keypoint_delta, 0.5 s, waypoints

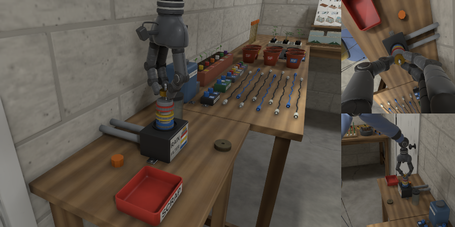R -7 216 609, -4 100 4, -60 -5 80, 16, tips 0 -19 176, 15 20 178, -15 18 178. Camera 398, 1 42 91, 100 -2 0

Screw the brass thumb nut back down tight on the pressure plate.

R501508500490499512508501489t500506498i500495498m500494498
